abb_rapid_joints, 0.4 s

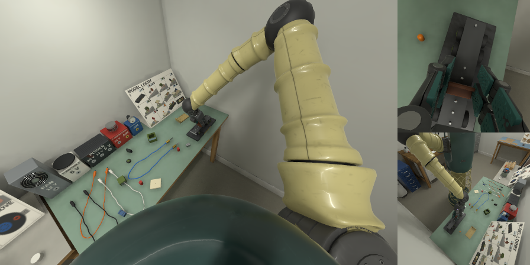R joints 119 18 31 106 81 55 132, 779 -188 841, 32 -36 -88, -74 -67 1, 37. Torso joints 642. Base. Camera 126 -19 1488, 64 -15 -75, -23 -97 0
MoveAbsJ [118.9,18.4,31.2,105.8,80.7,55.1,131.9], vmax, fine, tool0;
g_MoveTo 37.1;
Set_torso [641.9];
Set_base [0.0,0.0,0.0];

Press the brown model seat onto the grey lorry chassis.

MoveAbsJ [118.5,18.2,31.1,105.6,80.4,55.1,132.1], vmax, fine, tool0;
g_MoveTo 27.5;
